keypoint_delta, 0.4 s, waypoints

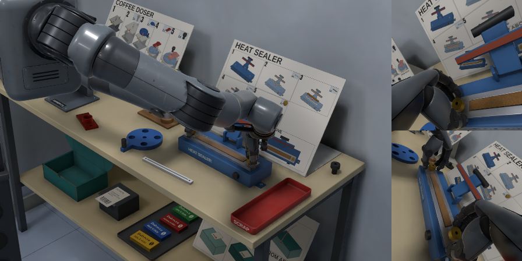R 179 929 1461, 0 100 -2, 3 2 100, 37, tips 18 20 124, 26 74 124, 6 73 125, -13 42 62. L 9 927 1624, 2 100 1, -33 1 -94, 36, tips 17 -20 123, 26 -72 124, 6 -72 124, -13 -41 62. Base. Camera 1001, 1 50 87, 100 -2 0

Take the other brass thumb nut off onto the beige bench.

R499501501471500516527499489t500500500i500500501m500501500r500499504 L500501501470500513528500481t500500499i500500500m500499500r500501505 B500500500
